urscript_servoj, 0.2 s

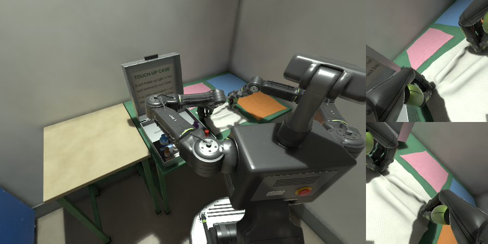R joints 81 31 -82 91 66 -62 30, 560 -55 826, -3 -2 -100, 83 55 -3, 0, tips 13 47 124, 23 50 126, 4 50 126, -12 47 122, -28 49 109. L joints 89 35 -94 115 53 -91 98, 483 116 826, -3 -1 -100, -95 -30 3, 0, tips 16 -45 121, 21 -56 125, 4 -54 124, -12 -53 122, -28 -55 109. Torso joints 293. Base. Camera -275 319 1497, 73 -6 -68, -9 -100 -1
servoj([1.4168, 0.5373, -1.4316, 1.5894, 1.1515, -1.0839, 0.5169]) # right
rq_move(255) # right
set_thumb([0.013, 0.047, 0.124]) # right
set_index([0.023, 0.050, 0.126]) # right
set_middle([0.004, 0.050, 0.126]) # right
set_ring([-0.012, 0.047, 0.122]) # right
set_little([-0.028, 0.049, 0.109]) # right
servoj([1.5580, 0.6088, -1.6406, 1.9993, 0.9212, -1.5907, 1.7115]) # left
rq_move(255) # left
set_thumb([0.016, -0.045, 0.121]) # left
set_index([0.021, -0.056, 0.125]) # left
set_middle([0.004, -0.054, 0.124]) # left
set_ring([-0.012, -0.053, 0.122]) # left
set_little([-0.028, -0.055, 0.109]) # left
set_torso([0.293])
set_base([0.000, 0.000, 0.0000])

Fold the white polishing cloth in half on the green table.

servoj([1.4267, 0.5368, -1.4243, 1.5904, 1.1617, -1.0965, 0.5140]) # right
set_thumb([0.015, 0.045, 0.124]) # right
set_index([0.021, 0.049, 0.125]) # right
set_middle([0.004, 0.050, 0.125]) # right
set_ring([-0.012, 0.051, 0.122]) # right
set_little([-0.028, 0.051, 0.109]) # right
servoj([1.5667, 0.6083, -1.6306, 1.9961, 0.9347, -1.5974, 1.7030]) # left
rq_move(253) # left
set_thumb([0.017, -0.050, 0.119]) # left
set_index([0.020, -0.051, 0.123]) # left
set_middle([0.004, -0.053, 0.124]) # left
set_ring([-0.012, -0.052, 0.122]) # left
set_little([-0.028, -0.053, 0.109]) # left
set_base([0.000, 0.000, 0.0003])
